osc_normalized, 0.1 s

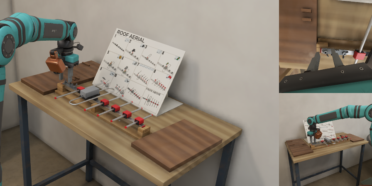R 322 637 75, -1 1 -100, 81 -58 -1, 38. Camera 337 -895 731, 19 89 -42, 98 -18 8

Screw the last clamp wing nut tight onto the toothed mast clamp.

[0.000, 0.000, 0.000, 0.000, 0.000, 0.000, 0.31]
